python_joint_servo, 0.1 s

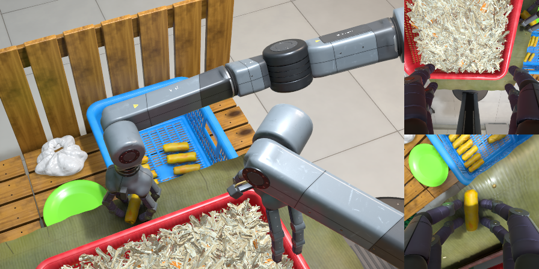R joints 73 20 -58 21 -119 84 31, 821 -295 318, 1 1 -100, -84 54 0, 37, tips 22 -29 176, 22 28 175, -22 28 176, -22 -28 176. L joints 102 24 -89 77 -80 98 -37, 616 -10 597, 0 0 -100, 0 -100 0, 151, tips 22 88 176, 22 -88 176, -22 -88 176, -22 88 176. Torso joints 555. Camera 977 455 1590, -26 -56 -79, -92 40 2
right.servo_j([1.271, 0.348, -1.015, 0.374, -2.073, 1.458, 0.547])
right.gripper.move(0.037)
right.move_thumb(0.022, -0.029, 0.176)
right.move_index(0.022, 0.028, 0.175)
right.move_middle(-0.022, 0.028, 0.176)
right.move_ring(-0.022, -0.028, 0.176)
left.servo_j([1.785, 0.418, -1.558, 1.337, -1.402, 1.713, -0.638])
left.gripper.move(0.151)
left.move_thumb(0.022, 0.088, 0.176)
left.move_index(0.022, -0.088, 0.176)
left.move_middle(-0.022, -0.088, 0.176)
left.move_ring(-0.022, 0.088, 0.176)
torso.move(0.555)

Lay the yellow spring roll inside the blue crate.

right.servo_j([1.267, 0.358, -1.017, 0.395, -2.070, 1.460, 0.555])
right.gripper.move(0.038)
right.move_index(0.022, 0.029, 0.176)
right.move_middle(-0.022, 0.029, 0.176)
left.servo_j([1.785, 0.417, -1.558, 1.336, -1.402, 1.714, -0.638])
